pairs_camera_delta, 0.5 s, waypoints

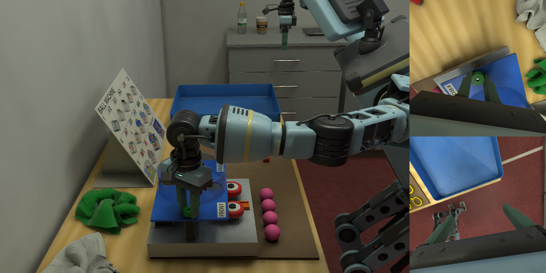R 336 -392 1840, 3 91 42, 16 -42 89, 110. L -37 173 1027, 3 90 43, -79 -24 57, 26. Base. Camera 728, -3 -90 -42

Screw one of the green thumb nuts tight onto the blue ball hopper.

R: position x=+0 y=+0 z=+0 | L: position x=+0 y=-1 z=+0 rotation rx=+0.9 ry=+26.2 rz=+12.4 grip=+11 | base forward=+0 left=+0 turn_left=+0.0
